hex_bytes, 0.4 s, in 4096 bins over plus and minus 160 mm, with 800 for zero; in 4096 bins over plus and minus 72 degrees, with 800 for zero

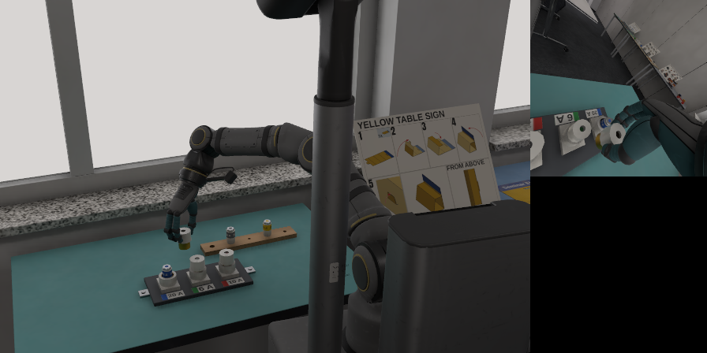R -188 676 1221, 0 100 0, -60 0 -80, 27, tips 13 18 104, 20 58 105, 6 58 105. Base. Camera 792, 0 40 92, 100 1 0

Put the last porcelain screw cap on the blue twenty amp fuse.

7CF96C8948048026E8D8B8007F3806800800800800800800800800800
